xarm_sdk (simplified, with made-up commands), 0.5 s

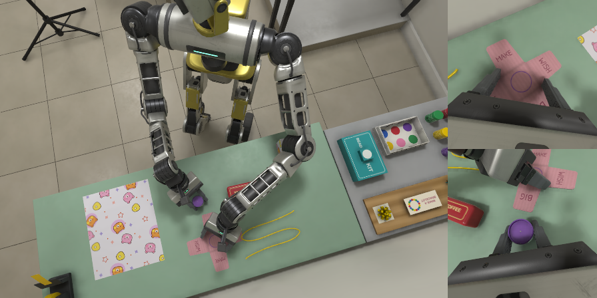R 537 68 24, 35 54 -77, 84 -54 0, 39. L 656 156 16, 60 -16 -79, -26 -97 0, 87. Base. Camera 524 159 940, -22 -6 -97, -24 97 0
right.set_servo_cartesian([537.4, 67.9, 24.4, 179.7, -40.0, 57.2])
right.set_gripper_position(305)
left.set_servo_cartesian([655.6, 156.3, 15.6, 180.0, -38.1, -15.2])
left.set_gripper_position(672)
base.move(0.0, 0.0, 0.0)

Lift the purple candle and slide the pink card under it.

right.set_servo_cartesian([566.1, 37.1, 56.5, 180.1, -39.7, 67.6])
right.set_gripper_position(258)
left.set_servo_cartesian([638.9, 136.5, 14.6, 180.0, -38.2, -21.2])
left.set_gripper_position(664)
